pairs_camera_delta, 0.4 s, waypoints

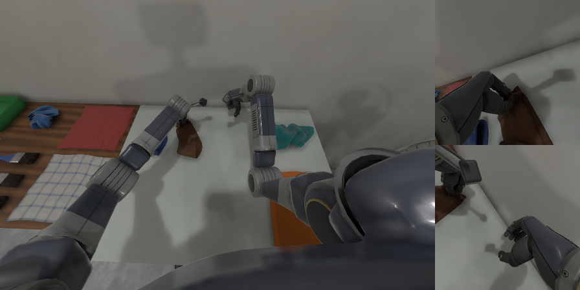R 71 -156 730, -1 53 85, -42 -77 48, 36, tips 15 21 124, 21 72 125, 4 73 125, -13 73 122, -28 75 109. L -170 -114 802, 0 54 84, 42 76 -49, 3, tips 15 -35 126, 22 -53 126, 4 -53 126, -13 -48 122, -28 -49 109. Base. Head -17 57. Camera 1431, 0 -54 -84

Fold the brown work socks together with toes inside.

R: position x=+0 y=+0 z=+0 rotation rx=+0.0 ry=+0.0 rz=+0.0 grip=-1 thumb thumb_x=+0 thumb_y=+1 thumb_z=+0 index index_x=+0 index_y=+0 index_z=+0 middle middle_x=+0 middle_y=+0 middle_z=+0 little little_x=+0 little_y=+0 little_z=+0 | L: position x=+2 y=-7 z=-21 rotation rx=-0.1 ry=+0.6 rz=+1.1 grip=-3 thumb thumb_x=+3 thumb_y=-23 thumb_z=-8 index index_x=-2 index_y=+14 index_z=-5 middle middle_x=+0 middle_y=+8 middle_z=-3 ring ring_x=+0 ring_y=+0 ring_z=-1 little little_x=+0 little_y=-1 little_z=+0 | base forward=+0 left=+0 turn_left=+0.0
